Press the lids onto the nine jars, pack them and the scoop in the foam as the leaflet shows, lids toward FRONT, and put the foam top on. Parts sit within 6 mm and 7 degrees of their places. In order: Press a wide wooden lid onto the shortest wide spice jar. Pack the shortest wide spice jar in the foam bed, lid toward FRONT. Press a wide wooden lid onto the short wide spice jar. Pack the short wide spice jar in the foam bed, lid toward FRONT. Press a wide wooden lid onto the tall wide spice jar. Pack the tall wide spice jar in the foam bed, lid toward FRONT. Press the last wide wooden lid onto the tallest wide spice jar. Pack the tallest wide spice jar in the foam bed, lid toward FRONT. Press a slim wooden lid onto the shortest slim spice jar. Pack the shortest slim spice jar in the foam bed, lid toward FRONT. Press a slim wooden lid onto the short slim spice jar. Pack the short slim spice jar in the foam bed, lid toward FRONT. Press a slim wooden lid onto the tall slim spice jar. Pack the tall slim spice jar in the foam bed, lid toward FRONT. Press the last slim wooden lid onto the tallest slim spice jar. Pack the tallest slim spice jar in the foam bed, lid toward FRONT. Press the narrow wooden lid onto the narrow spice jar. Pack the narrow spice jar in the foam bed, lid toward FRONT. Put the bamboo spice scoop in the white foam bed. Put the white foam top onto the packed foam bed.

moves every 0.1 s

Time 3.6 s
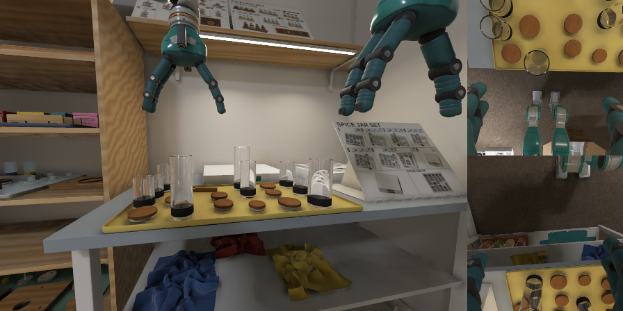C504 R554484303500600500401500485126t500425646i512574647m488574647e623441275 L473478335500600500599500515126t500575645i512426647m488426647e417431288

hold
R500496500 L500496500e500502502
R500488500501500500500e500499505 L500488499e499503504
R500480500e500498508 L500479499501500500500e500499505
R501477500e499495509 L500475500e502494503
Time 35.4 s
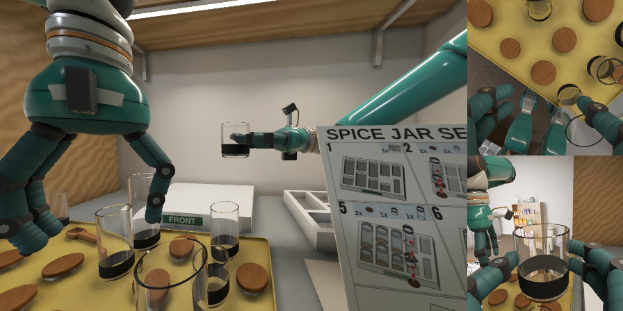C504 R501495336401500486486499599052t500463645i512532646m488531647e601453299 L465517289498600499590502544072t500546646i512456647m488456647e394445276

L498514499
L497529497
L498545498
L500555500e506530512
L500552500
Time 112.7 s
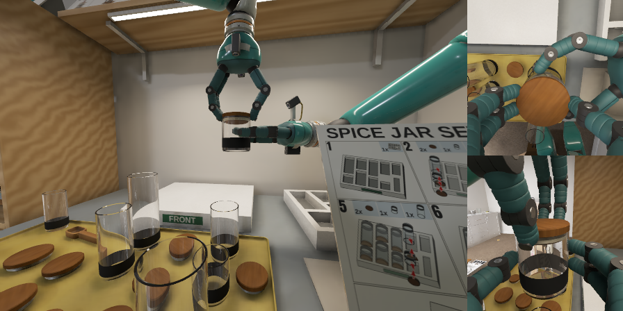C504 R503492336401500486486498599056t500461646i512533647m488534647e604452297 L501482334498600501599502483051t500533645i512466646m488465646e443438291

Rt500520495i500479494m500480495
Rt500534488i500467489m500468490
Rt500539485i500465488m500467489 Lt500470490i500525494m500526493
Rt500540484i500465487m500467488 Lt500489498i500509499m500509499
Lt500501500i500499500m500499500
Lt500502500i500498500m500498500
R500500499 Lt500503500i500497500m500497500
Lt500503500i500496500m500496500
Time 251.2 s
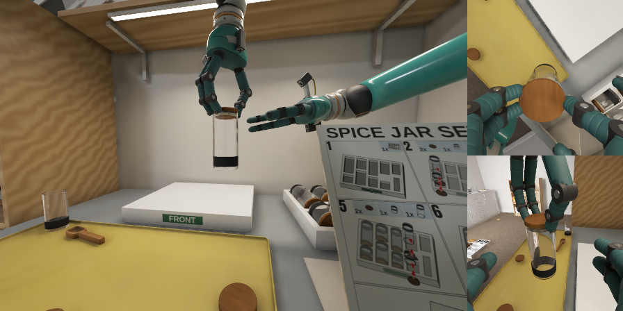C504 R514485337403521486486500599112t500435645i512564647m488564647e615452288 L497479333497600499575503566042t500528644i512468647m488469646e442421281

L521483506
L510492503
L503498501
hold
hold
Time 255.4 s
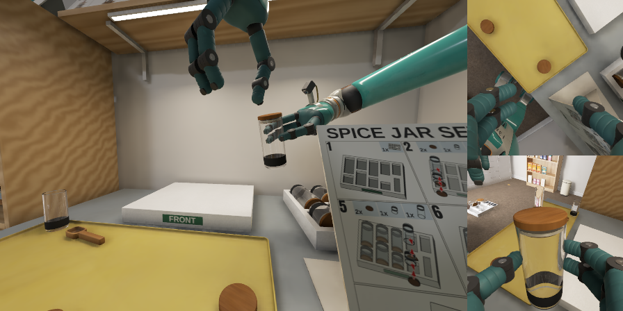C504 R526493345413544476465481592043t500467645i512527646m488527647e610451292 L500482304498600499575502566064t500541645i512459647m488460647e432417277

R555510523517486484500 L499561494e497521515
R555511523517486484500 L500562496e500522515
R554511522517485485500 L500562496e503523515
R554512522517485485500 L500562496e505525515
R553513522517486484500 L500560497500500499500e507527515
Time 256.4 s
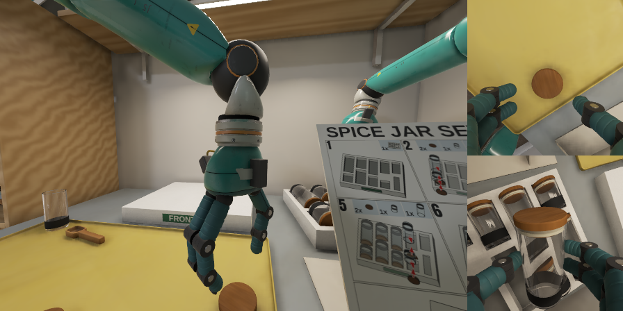C504 R586510369467594490413473541043t500467645i512527646m488526647e600452300 L500536300498600498575503566064t500541645i512459647m488460647e437440291

R549526520518485484500 Le500500500
R549527519517485484500 L500500500
R547528518516487485500
R545525518516488487500
R535520513513490489500
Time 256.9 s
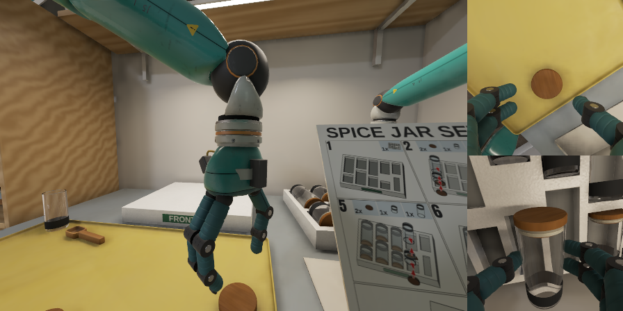C504 R612524379493599514401491512043t500467645i512527646m488526647e605457298 L500535300498600499575502566064t500541645i512459647m488460647e437440291

R524513509509493492500
R512507505505496496500
R504502502
hold
hold
R499508501506500499500e509493492 L501511500
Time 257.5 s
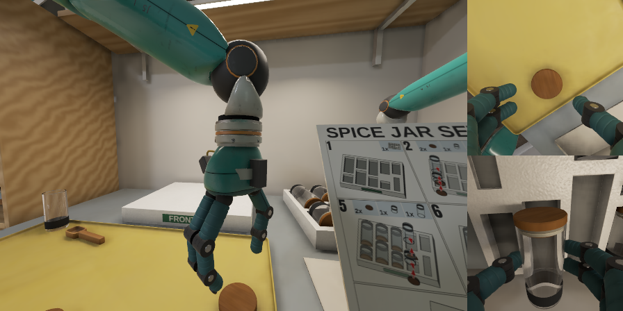C504 R616527381497598520400496506043t500467645i512527646m488527647e607458296 L500535300498600499575502566064t500541645i512459647m488460647e437440291

R498515502510499498500 L502522501
R498515500507499499500 L502526501
R499513498 L501525500
R499512496 L500522500
R500511495 L499517500
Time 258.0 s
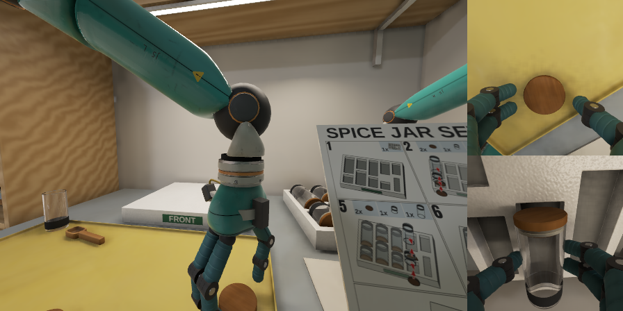C504 R616535381498596529400497505043t500467645i512527646m488527647e612457292 L500548301498600499575503566064t500541645i512459647m488460647e440449294

R501511497498501500500 L500509500
R501511501495501500500
R500510504493500501500
R500509505494500501500
R500505503497500500500
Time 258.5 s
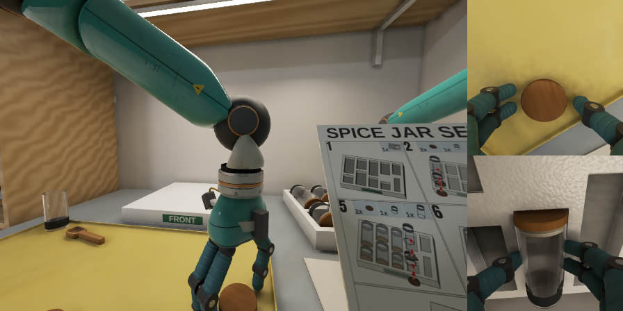C504 R616540382497598521400496506043t500467645i512527646m488527647e606464298 L501551301498600499575502566064t500541645i512459647m488460647e440450294

L500500500
R500502500
hold
Rt500530489i500475492m500474491 Lt500496500i500504500m500504500
Rt500511498i500491498m500491498 Lt500488500i500512500m500512500
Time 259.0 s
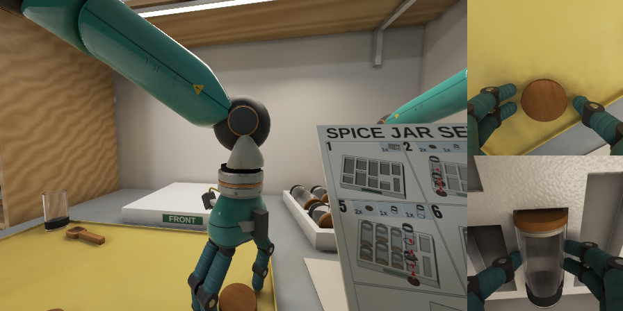C504 R616541382498598520400497506043t500467645i512527646m488527647e605464299 L500551301498600499575502566063t500540645i512460647m488460647e440450294

Rt500499500i500501500m500501500 Lt500488500m500512500
R500501500t500498500i500502500m500502500 Lt500488500i500512500m500512500
Rt500498500i500504500m500503500 Lt500494499i500505499m500505499
Rt500498500m500503500 Lt500478493i500516496m500516496
Rt500498500i500503500 Lt500464484i500527490m500527490
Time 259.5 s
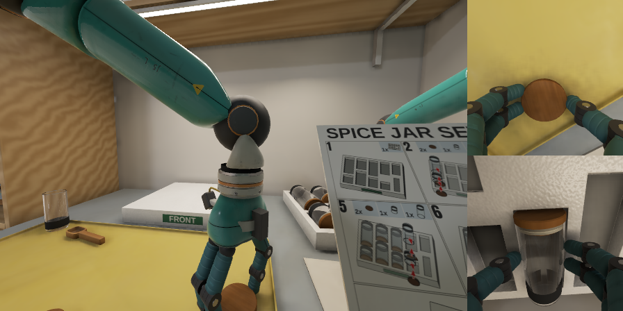C504 R616541382498598520400497506049t500464645i512530646m488530647e605464299 L500550301498600499575502566045t500531646i512469647m488469647e440450294

Ri500503501 Lt500461481i500530489m500530489
R501499500t500497500 L500498500t500460481i500533488m500533488
R500489500i500503501 L499489500t500461481
R499477500t500499500i500503500 L494479500
R496465498499501501500t500503500i500503500m500504500 L476476497
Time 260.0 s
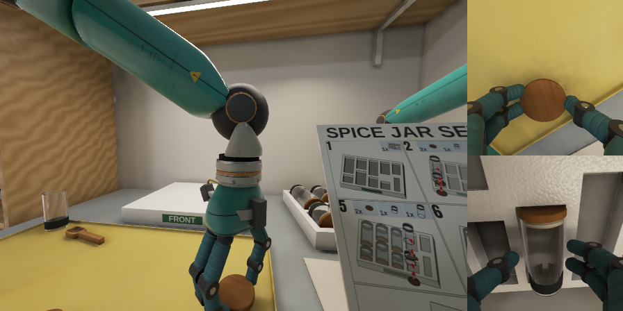C504 R616536382498598520400497506054t500461645i512533647m488531647e606461297 L499546301498600499575502566043t500529645i512470647m488469646e438447293

R490460496496502503500i500502500 L457478496e459478488
R477462491492505507500i500501500 L448479496e453477483
R464468487488509511500 L446479496
R456474483485512513500 L446479495
R453477481483513515500 L447479495
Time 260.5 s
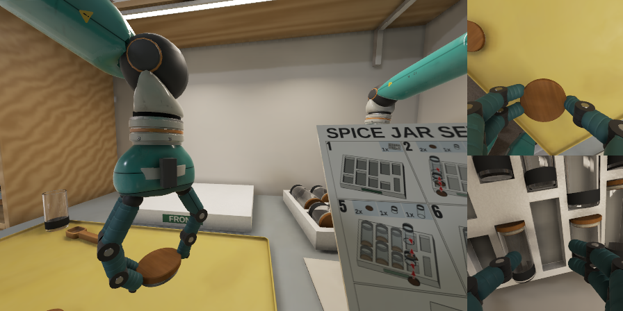C504 R601517376484599505403484520053t500464645i512535647m488535647e603453298 L472534298499600499575502566043t500529645i512470647m488469646e411436283

R451479480481514517500 L447479496
R451479480481514517500 L446479496e453490461
R452480480481514517500 L446479495
R452480479480515518500 L446479495
R452480479479515519500 L446479496
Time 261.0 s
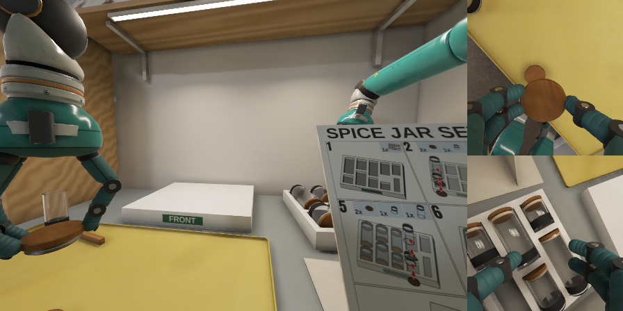C504 R573505363452585479422469554053t500464645i512535647m488535647e600453300 L443522295499600499575502566043t500529645i512470647m488469646e385433260

R452480479480515518500 L446479496
R452480479480515518500e513496490 L446479496e472507453
R452480478480516518500 L447478496e477508455
R452480478480516518500 L448479496e481511459
R451481479481515518500 L451481496
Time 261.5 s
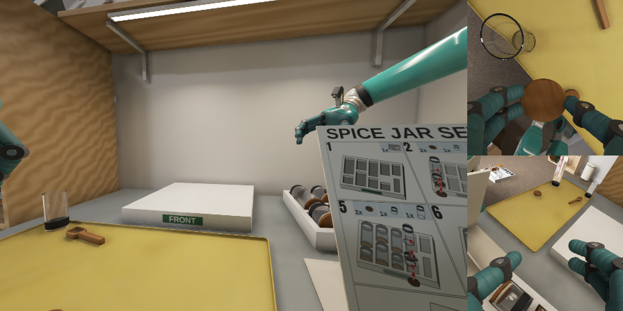C504 R546494351420553471452474584053t500464645i512535647m488535647e607452295 L413511292499600498575502566043t500529645i512470647m488469646e370439234

R451481479482515518500 L461485497
R452481478482514517500 L473489498
R454482479484513515500 L487494499
R458484481486512513500 L496498500
R467488485489509510500
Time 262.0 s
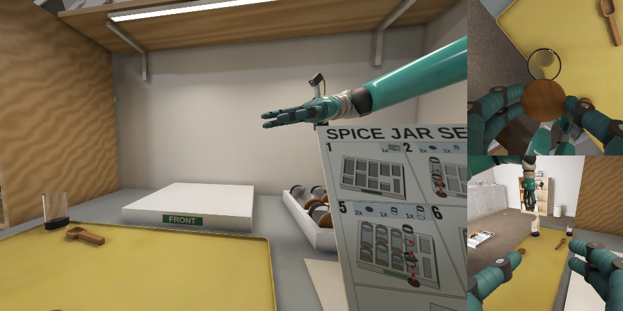C504 R520483339403518481480494598053t500464645i512535647m488535647e615453288 L400506291499600498575502566043t500529645i512470647m488469646e367442226

R477492490492506507500
R488496495
R497499499499501501500
hold
hold
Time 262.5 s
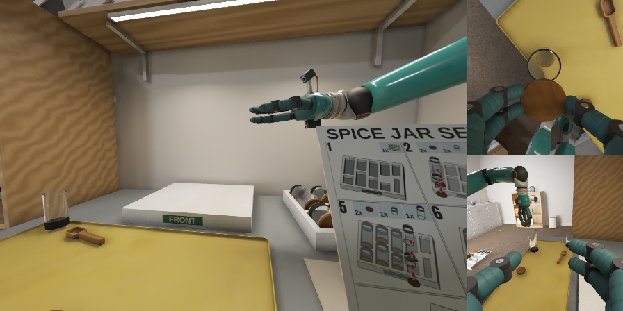C504 R513480337402511486486500599053t500464645i512535647m488535647e616453287 L400506291498600498575502566043t500529645i512470647m488469646e367442226

hold
hold
hold
R500501500
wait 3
Rt500491501i500508500m500508500 L493508507
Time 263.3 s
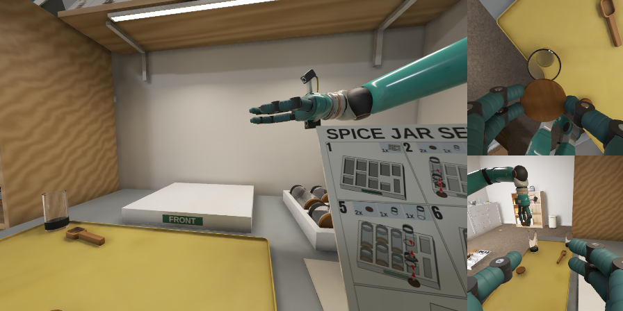C504 R514481337402511486486500599054t500464645i512535647m488535647e616453288 L400506291498600498575502566043t500529645i512470647m488469646e367442226

Rt500483501i500517500m500517500 L486516514501500501500
Rt500476500i500524500m500524500 L487520513
Rt500478499i500523499m500523499 L491521509
Ri500515499m500515499 L496518504
L499513501
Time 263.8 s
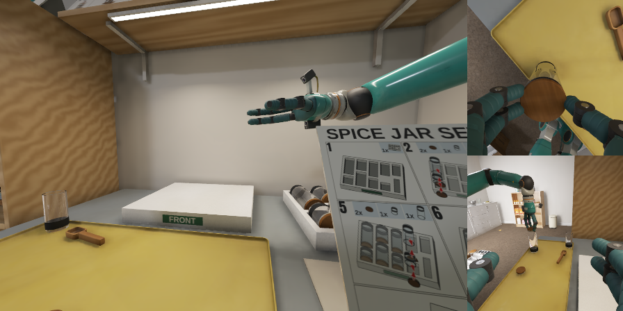C504 R513481337402511486486500599109t500436645i512562647m488562647e616453288 L395516296497600499575503566043t500529645i512470647m488469646e367443230

L500513500
Rt500499500 L500514500
L500513499
R499501502
hold
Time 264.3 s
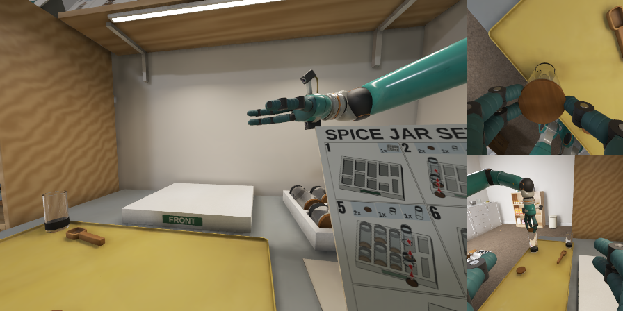C504 R514481337402511486486500599112t500435645i512563646m488564646e615454288 L395518297497600500575503566042t500528644i512468647m488468646e367443231

L499510499
L499503499
L499496499
L499488499
L500482499
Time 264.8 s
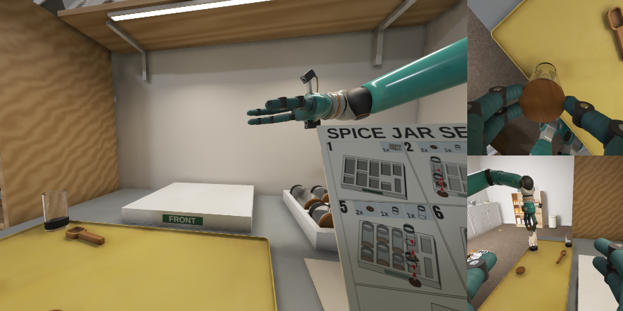C504 R513480337402511486485500599112t500435645i512563646m488564646e616453288 L395514296497600499575503566042t500528644i512468647m488469646e367443230

L501487499
hold
L500499501
hold
hold
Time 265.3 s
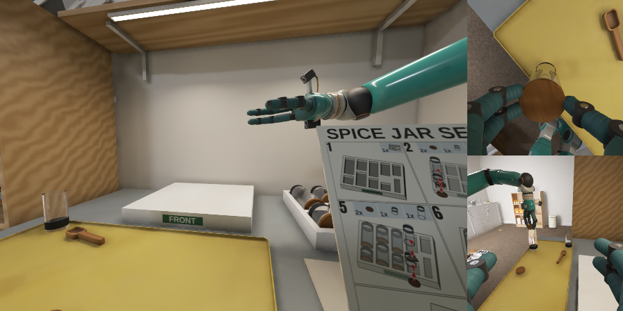C504 R514480337402511486486500599112t500435645i512563646m488564646e616453288 L395512296497600499575503566042t500528644i512468647m488469646e367443229

L511494503e505492508
L524488508
L538482513
L547480516
L552479518
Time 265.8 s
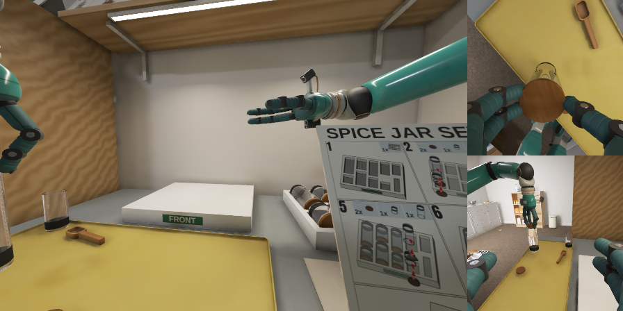C504 R513480337402511486486500599112t500435645i512563646m488564646e616453288 L410505302497600499575503566042t500528644i512468647m488468646e373436240

L554479519e529477538
L555479519500500500500e533477537
L554479518e535480534
L554479518e538482532
Re499497500 L553479519e540484530
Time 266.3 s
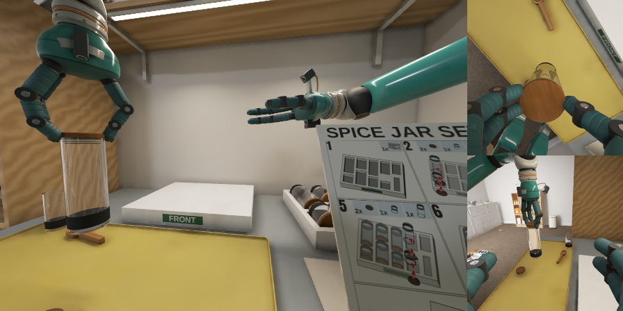C504 R513480337402511486486500599112t500435645i512564646m488564646e616453288 L443492314497600499575503566042t500528644i512468647m488468646e391424260

L554479519e541487528
L554479518e544489526
L554479518e547491524
L553479519e549493521
L553479519e552496519
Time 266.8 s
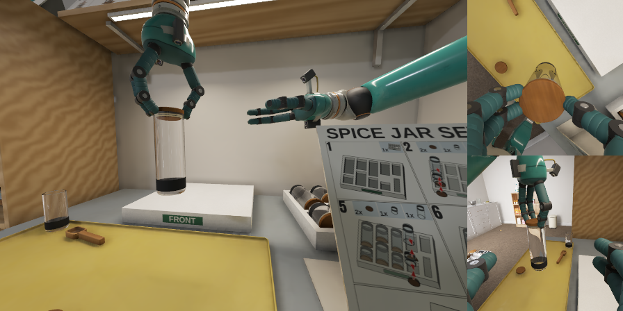C504 R514480337402511486486500599112t500435645i512563646m488564646e615453288 L473481324497600499575503566042t500528644i512468647m488468646e416419274

L554479518e554499517
L553479518e556502514
L549480518e556505510
L539485514
L528489510
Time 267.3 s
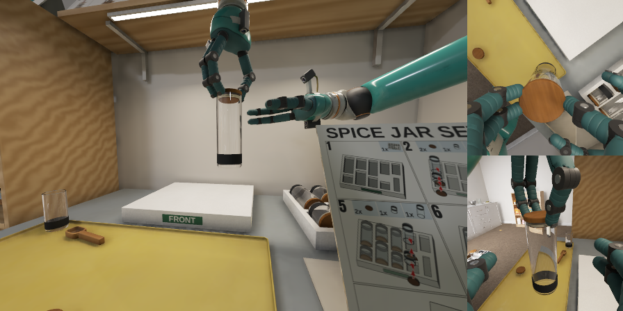C504 R514480337402511486486500599112t500435645i512563646m488564646e615453288 L498471333497600499575503566042t500528644i512468647m488468646e446420281

L514494505
hold
hold
hold
hold
L500499500
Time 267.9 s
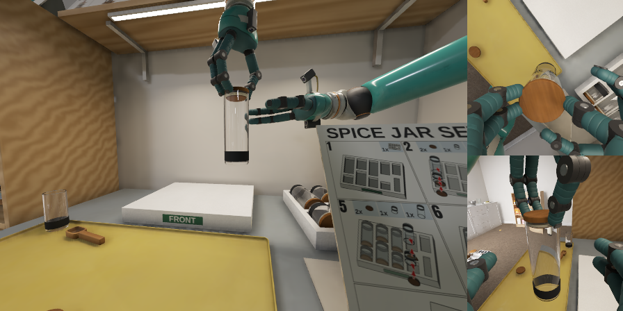C504 R514480337402511486486500599112t500435645i512564646m488564646e615453288 L501470334497600499575503566042t500528644i512468647m488468646e451422281

R497504499t500509500i500491500m500491500
R492511499501500501500t500513500i500487500m500488500
R487517498i500487500m500488500
R484520497t500507500i500488500m500488500
R482515497t500504500i500487500m500488500
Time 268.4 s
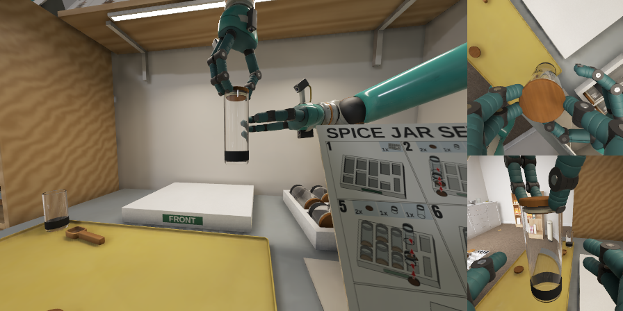C504 R508487336402510486485499599086t500447645i512550646m488551646e613456291 L501470334497600499575503566042t500528644i512468647m488468646e451422281

R482508497t500504500i500488500m500488500
R487503498t500506500i500488500m500488500
Rt500508500i500488500m500488500
Rt500510500i500488500m500488500
R500500500t500509500i500488500m500488500
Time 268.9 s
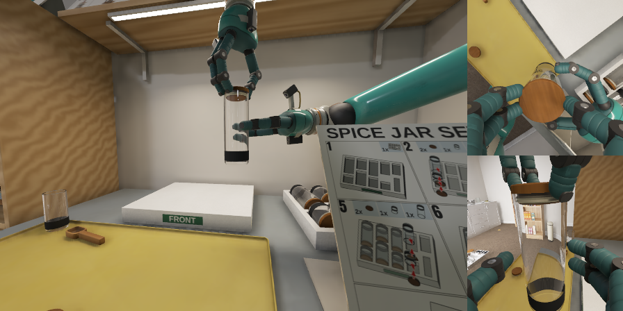C504 R503489335402510486485499599059t500456645i512532646m488533647e611457293 L501470334497600499575503566042t500528644i512468647m488468646e451422281

Rt500512500i500495500m500494500
Rt500512500i500502500m500495500
Rt500501500i500499500m500499500
Rt500513497i500485496m500486496
Rt500527491i500472491m500474491
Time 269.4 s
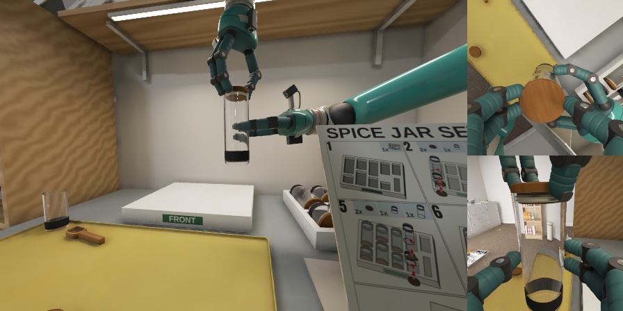C504 R503489335402510486486499599047t500464646i512528647m488528647e611457293 L501470334497600499575503566042t500528644i512468647m488468646e451422281

Rt500539484i500466487m500467487
R500500500i500468487m500469487
Rt500540483i500467487m500468487 Lt500480494i500518496m500518496
L500500500500500500500t500499500i500501500m500501500
Rt500539484 Lt500501500i500499500m500499500
Lt500502500i500497500m500497500
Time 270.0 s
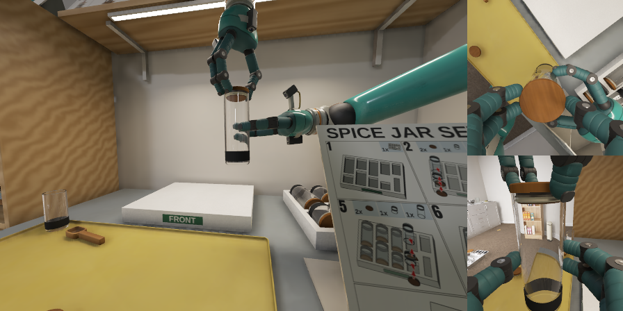C504 R503489335402510486486499599044t500465645i512527646m488526646e611457293 L501470334497600499575503566048t500531645i512466647m488466647e451422281

Lt500503500i500497500m500497500
Lt500507500i500495500m500495500
Lt500507501m500495500
Li500498500m500497500
Lm500499500
Li500500499m500501500
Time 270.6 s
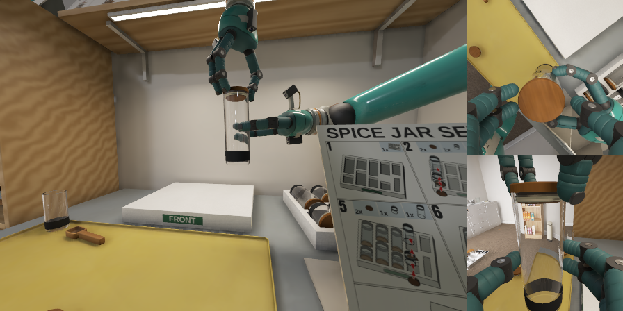C504 R503489335402510486485499599044t500465645i512527646m488526646e611457293 L501470334497600499575503566059t500538646i512462647m488461647e451422281

L500493500t500501500
L500481501
L491474494500502500500
L474476481500505500500
R504500502503499498500 L461488472500508500500
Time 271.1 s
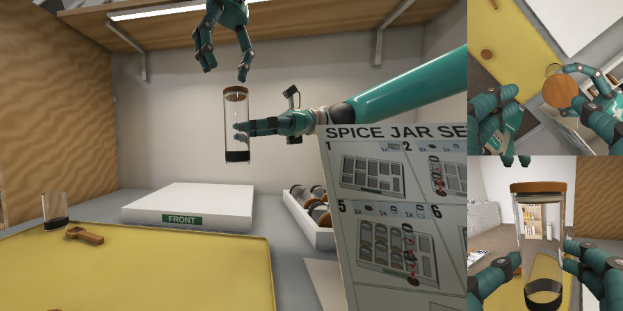C504 R503489335402511485485499599044t500465645i512527646m488526646e610457293 L493460329497600499579503562060t500539646i512462646m488462647e446417278

R512502506506495495500 L456506469500509500500
R524505513511491491500 L460525472499508500500e443495486
R536507520517486486500 L467540477499507500500e452504490
R544509523520483482500 L471549479499506500500e459511494
R547510524522481479500 L472551480499506500500e463514495
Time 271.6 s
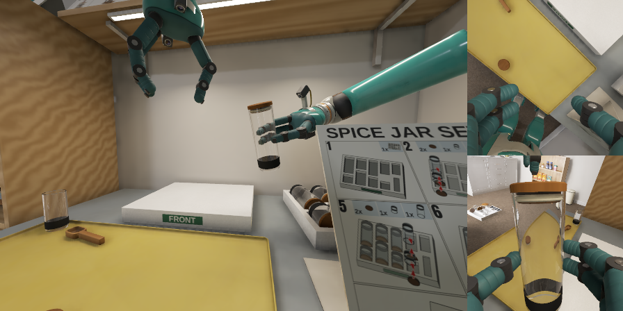C504 R521493344413540471460478589044t500465645i512527646m488526646e607453295 L474479315497600500586503550060t500539646i512462646m488462647e417416272

R548508525524480479500 L472550480499506500500e466515495
R548509525525480478500 L472551479499506500500e468516495
R548511524524480478500 L472551480500506500500e470518495
R549512524524480479500 L472550480500506500500e472519494
R550515524523481481500 L472550480499505500500e474520494
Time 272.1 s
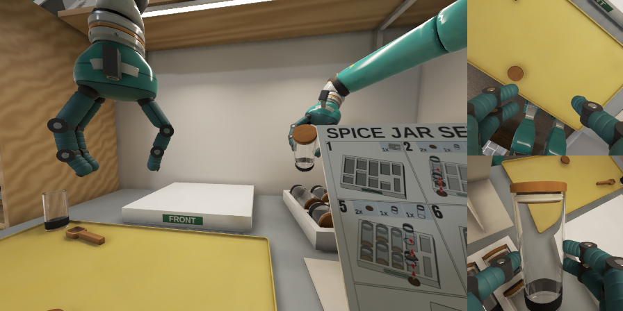C504 R549500358449582474421468553044t500465645i512527646m488526646e597447300 L458507304497600499592503540060t500539646i512462646m488462647e400425269

R550518524521482482500 L472550480499505500500e476519494
R549521524519484483500 L473549481500506500500
R548524524516486485500 L473548481500506500500
R548527523515488487500 L476542483500505500500
R547529522514489489500e504508501 L483531487500503500500
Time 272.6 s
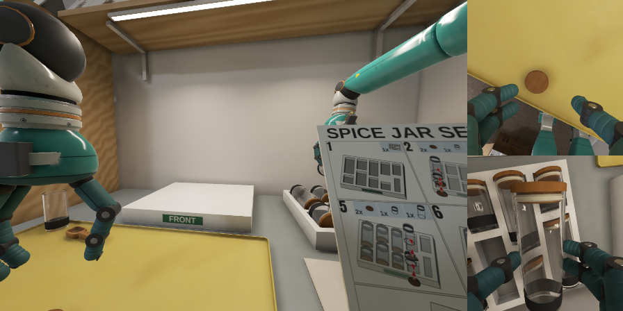C504 R576513372480598494404481521044t500466645i512527646m488526646e597449301 L444532293497600499595503531060t500539646i512462646m488462647e388437265

R547529521512490490500 L490519492500502500500
R545529521511491490500
R538525518510493491500 L499501500
R528519514507494494500
R517511508504496496500
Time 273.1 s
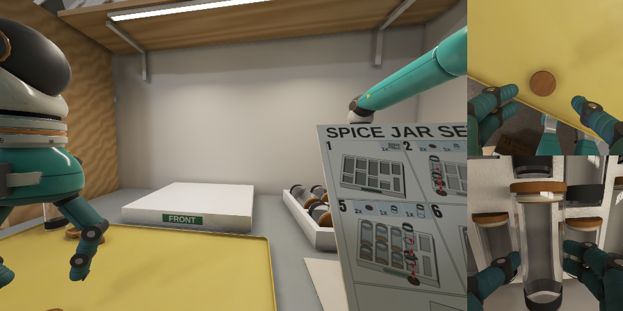C504 R597526382494600508400494505044t500466645i512527646m488526646e597457302 L442535292498600499595503530060t500539646i512462646m488462647e385440265

R506505504502499498500
hold
hold
hold
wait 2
R500499499
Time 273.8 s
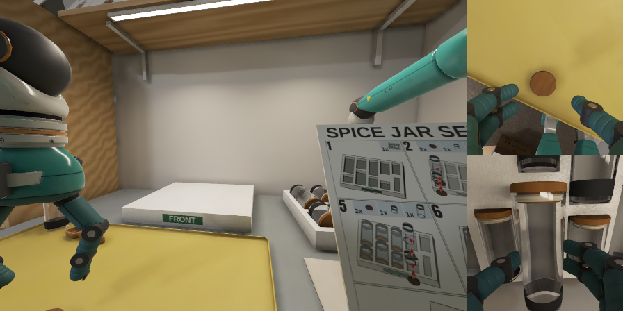C504 R598527382495599509400495505044t500466645i512527646m488526646e597457303 L443535292497600499595503530060t500539646i512462646m488462647e386440265

hold
R500499500
hold
hold
R499508501504500500500 L498511500
R499515502507500500500 L497521499t500493499i500505500m500505499e500509506
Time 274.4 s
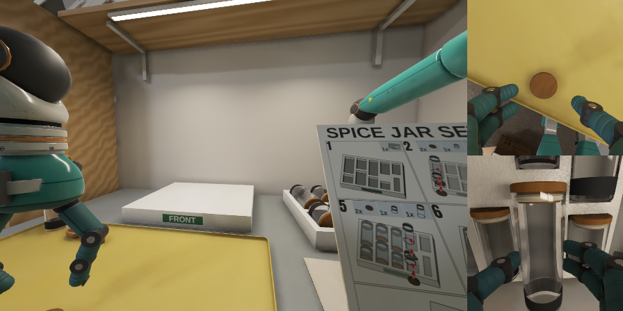C504 R597529383495599513400495504044t500466645i512527646m488526646e599457302 L442539292497600499595503530060t500539645i512462646m488462647e386441266

R500516501 L498526499500500499500t500498500i500502500m500502500e502510508
R500513499 L499525500t500491499i500507500m500507499
R499512496 L500522500t500502500i500499500m500499500
R499511495 L500517500i500499500m500499500
R500511497498500500500 L500509499
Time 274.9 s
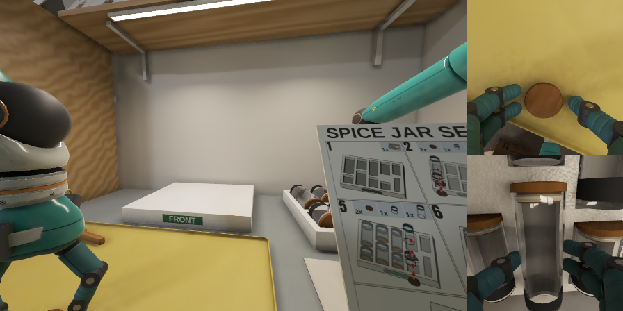C504 R597536382495599515400495504044t500466645i512527646m488526646e602459300 L442550292498600499595502530053t500535645i512465646m488465646e387447270

R501510501496500500500
R501511503495500500500 L500500500
R501510503495500500500
R500505502
hold
